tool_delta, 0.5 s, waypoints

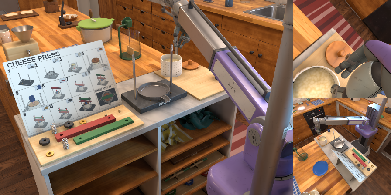R 146 537 1455, -28 92 -26, 70 38 61, 20, tips 15 30 122, 24 65 123, 7 65 123, -9 31 78, -19 32 70. Camera 698, -2 50 86, 100 3 0

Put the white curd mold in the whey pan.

R502527527499505509499t500501500i500500500m500500500r500500500l500500500
